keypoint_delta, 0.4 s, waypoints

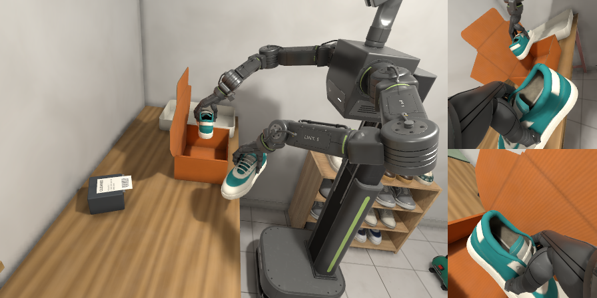R -23 492 1036, 1 100 0, -99 1 -11, 59, tips 13 4 104, 17 75 106, 3 77 105, -11 79 102, -24 78 91. L 138 495 717, 0 100 0, 77 0 -64, 57, tips 13 -2 105, 18 -71 105, 3 -73 105, -10 -74 102, -23 -68 92. Base. Camera 704, 6 52 85, 99 -11 0

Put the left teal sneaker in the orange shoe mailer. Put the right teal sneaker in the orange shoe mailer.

R458562459483500495511499506t501529496i500485499m500492499r500496500l500500500 L501499500488501509510501491t500472497i500515499m500509499r500503500l501501500 B500499500
